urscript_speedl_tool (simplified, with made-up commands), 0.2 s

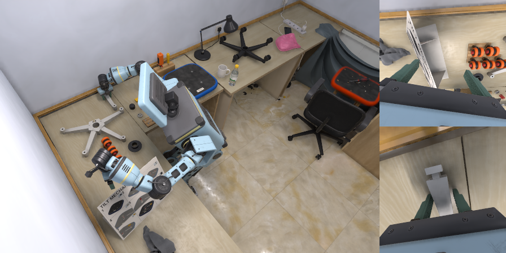R -573 1561 1430, -6 100 7, 79 0 61, 48. L -332 1252 576, 0 100 0, -38 0 92, 110. Base. Camera 2333, 6 80 60, 100 -7 0

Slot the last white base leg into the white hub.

right: speedl(in_tool([-0.001, 0.001, 0.026, 0.00, 0.00, 0.00]), a=5)
right: rq_move(143)
left: speedl(in_tool([0.000, 0.000, 0.000, 0.00, 0.00, 0.00]), a=5)
left: rq_move(0)
set_base([0.000, 0.000, 0.00])
